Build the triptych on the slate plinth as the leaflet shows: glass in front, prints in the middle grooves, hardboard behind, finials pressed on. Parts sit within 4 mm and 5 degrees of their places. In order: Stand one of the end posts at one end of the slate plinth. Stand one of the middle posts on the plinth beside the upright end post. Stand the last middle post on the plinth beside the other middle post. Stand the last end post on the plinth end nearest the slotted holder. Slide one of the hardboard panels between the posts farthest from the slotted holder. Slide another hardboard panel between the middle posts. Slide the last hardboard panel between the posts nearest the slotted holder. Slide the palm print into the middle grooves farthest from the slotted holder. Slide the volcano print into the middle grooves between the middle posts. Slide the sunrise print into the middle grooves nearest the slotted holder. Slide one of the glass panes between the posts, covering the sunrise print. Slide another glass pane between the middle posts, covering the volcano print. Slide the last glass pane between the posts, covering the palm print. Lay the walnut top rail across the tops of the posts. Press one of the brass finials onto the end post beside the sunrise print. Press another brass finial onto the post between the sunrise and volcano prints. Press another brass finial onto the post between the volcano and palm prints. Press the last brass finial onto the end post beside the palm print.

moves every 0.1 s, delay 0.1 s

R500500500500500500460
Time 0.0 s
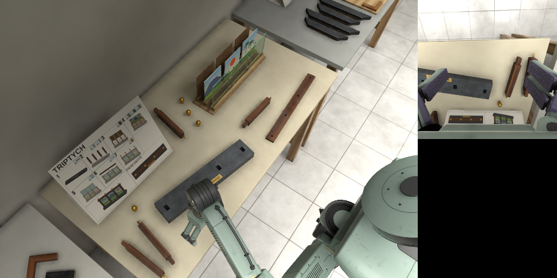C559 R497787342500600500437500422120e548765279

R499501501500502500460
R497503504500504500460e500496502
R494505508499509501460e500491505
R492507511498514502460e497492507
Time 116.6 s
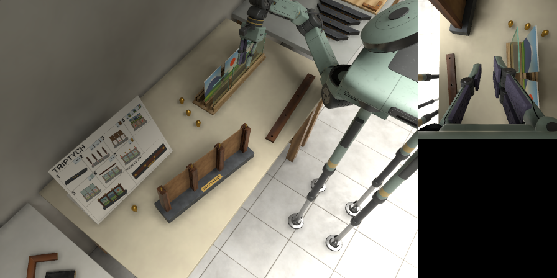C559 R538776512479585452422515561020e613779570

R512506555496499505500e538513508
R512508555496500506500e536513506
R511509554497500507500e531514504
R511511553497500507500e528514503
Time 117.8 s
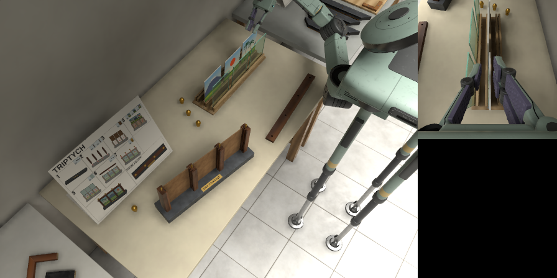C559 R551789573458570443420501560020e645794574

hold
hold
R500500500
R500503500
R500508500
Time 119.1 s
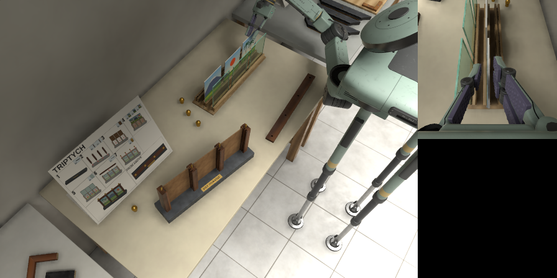C559 R552798574457571444421499561020e648801574

hold
hold
hold
hold
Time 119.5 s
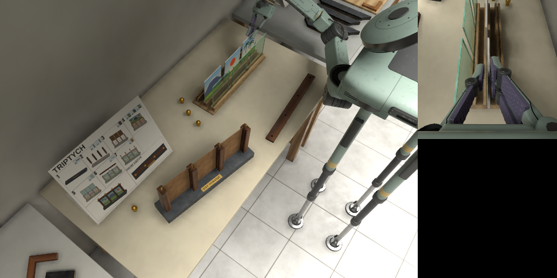C559 R552798574457571444421500561005e648801574

hold
hold
hold
R500496500
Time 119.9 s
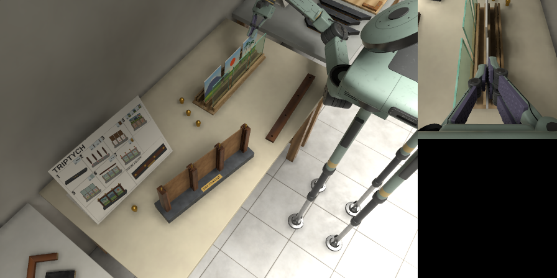C559 R552798574457571444421500561002e648801574

R500491500
R500479500
R500468500
R500456500
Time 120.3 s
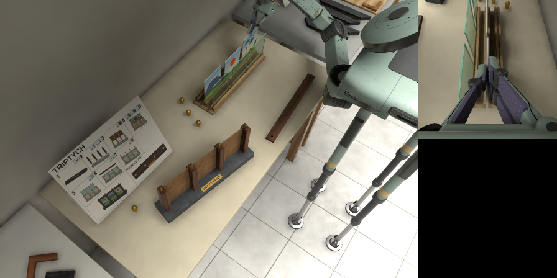C559 R552793574457571444421500561002e647798574

R500448499e492458497
R500443500e492450494
R500443500e489453492
R500443498
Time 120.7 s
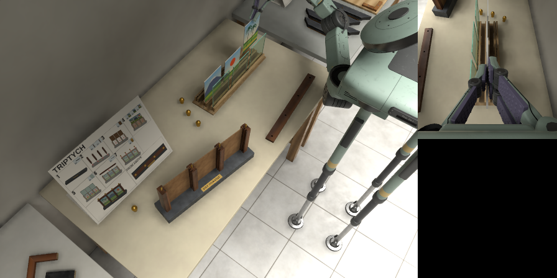C559 R552771574458571444421500561002e643782573

R498447495
R493459485
R487473474500501501500
R481489461500502501500
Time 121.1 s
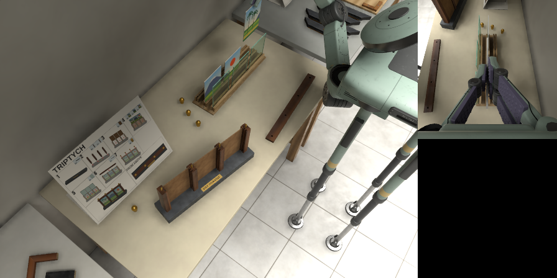C559 R550752570457571444421500561002e636767569

R477498453
R474502448499502500500
R474503449
R473503448499502501500
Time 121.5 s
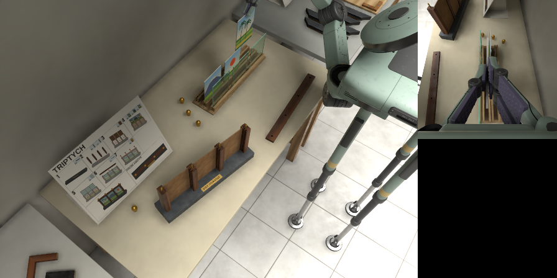C559 R540751551456571445422500563002e635766569

R472502448
R472501449499502501500
R472501450499502501500
R472501449
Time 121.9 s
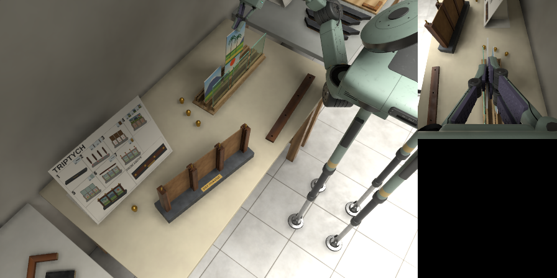C559 R529751530454570446424500565002e629764568

R471500449500502501500
R471500450e470494492
R471500450499502501500e461502492
R471500450499502501500e456506491
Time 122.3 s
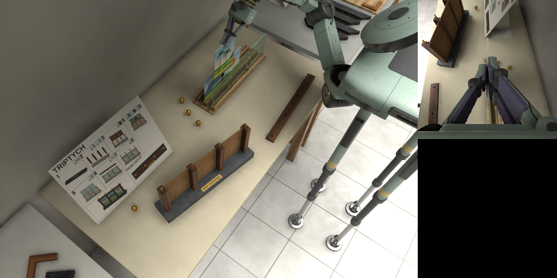C559 R517751509453570447425499566002e619759564

R470499450499502501500e456502486
R471497450499502501500e456499482
R471497449499502501500e457498479
R471497449500502501500e457499476
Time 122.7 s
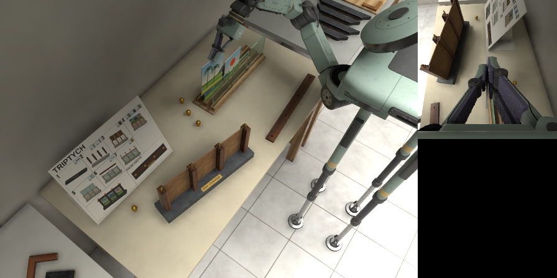C559 R505751488451570447427500568002e601760559

R471498450500502501500e456501472
R471498449500502501500e455504468
R471497450499502501500e459501466
R471496449499502501500e460502462
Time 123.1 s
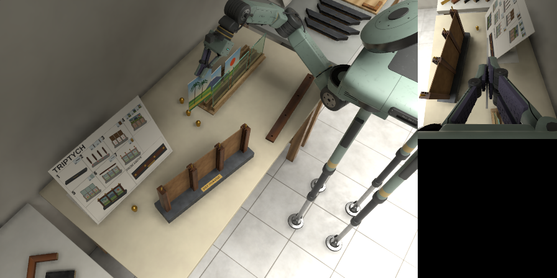C559 R494750467450569448428500570002e583760548

R472496450500503501500e466498460
R472496448e467499455
R473495448500502502500e470499454
R474495447499502502500e474498452
